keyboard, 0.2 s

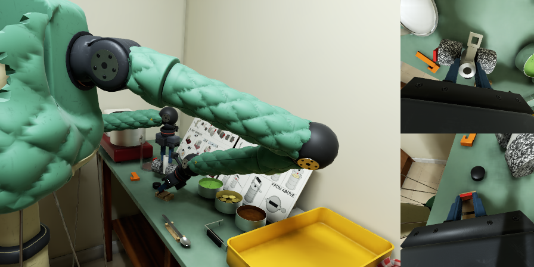R -118 560 1104, -57 71 41, 58 0 81, 25. L -125 493 1268, 0 100 0, 83 0 -56, 34. Base. Camera 1442, 2 27 96, 100 -7 0

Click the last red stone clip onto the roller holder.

R> d1 r19 w1 x25 L> f14 x10
